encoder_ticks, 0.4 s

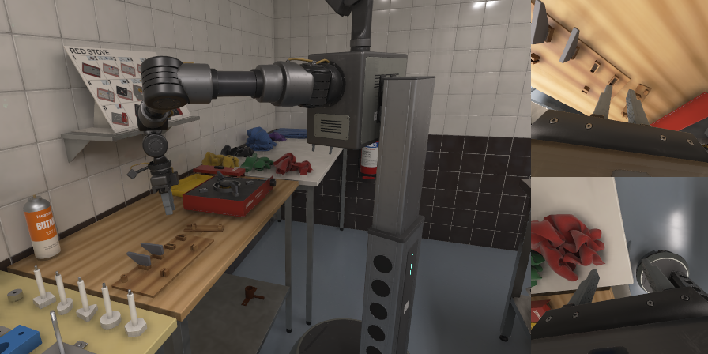R joints 99 59 -119 131 -71 -20 49, 403 -381 133, 16 -6 -98, -93 -34 -13, 76. L joints 101 66 -125 98 -68 7 -15, 422 510 110, -10 -5 -99, 70 -71 -3, 26. Torso joints 871. Camera -444 1059 513, 62 -73 -30, -77 -64 -2
3171,2721,698,3537,1241,1819,2610,76,3201,2798,620,3159,1276,2126,1880,26,871

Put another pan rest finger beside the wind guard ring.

3173,2721,698,3537,1239,1821,2610,76,3175,2889,609,3079,1280,2124,1506,26,870
